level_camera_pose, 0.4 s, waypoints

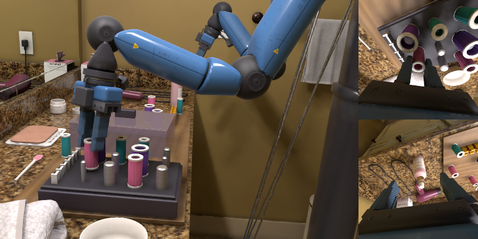R 83 203 1483, -39 92 6, -16 0 -99, 94. L -169 275 701, -11 98 -17, 82 0 -57, 29. Base. Camera 399, 2 29 96, 100 -6 0
R521551621461592506484500401094 L458569425489598483582500443029 B500500500

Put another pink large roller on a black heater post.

L458571425489598483582500443044
